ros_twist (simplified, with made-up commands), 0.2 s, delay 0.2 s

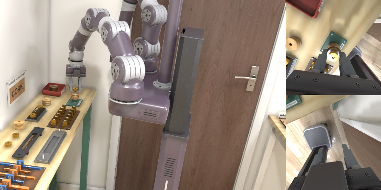R 216 -298 961, 0 -1 -100, -4 -100 1, 50. L 400 -168 904, 0 0 -100, -88 -47 0, 35. Base. Camera -162 1267 1529, 13 -92 -38, -97 -19 12

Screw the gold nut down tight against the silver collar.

right_twist: {linear: {x: 0.000, y: 0.000, z: 0.000}, angular: {x: 0.00, y: 0.00, z: 0.00}}
right_gripper: {position: 0.050}
left_twist: {linear: {x: -0.002, y: -0.005, z: 0.000}, angular: {x: 0.00, y: 0.00, z: 0.00}}
left_gripper: {position: 0.000}
cmd_vel: {linear: {x: 0.000, y: 0.000}, angular: {z: 0.00}}
